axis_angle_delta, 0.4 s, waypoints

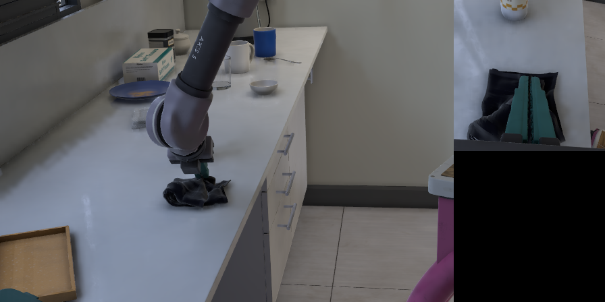R 856 41 863, 36 -66 -66, -87 -50 2, 3. Camera -44 1128 1394, 57 -75 -33, -81 -59 -6

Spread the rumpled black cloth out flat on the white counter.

position: 0.8 1.6 -1.7; gripper: 0.3
